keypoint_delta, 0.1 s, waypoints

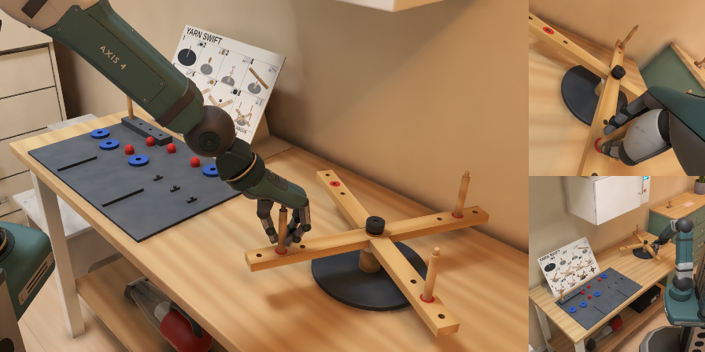R 36 533 735, 0 100 4, 100 0 4, 6, tips 15 35 124, 24 57 126, 7 57 125. Base. Camera 655, 1 49 87, 100 -1 0

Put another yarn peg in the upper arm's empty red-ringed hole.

R517500471506501502493501499t500505499i499496499m500498499 B500500500
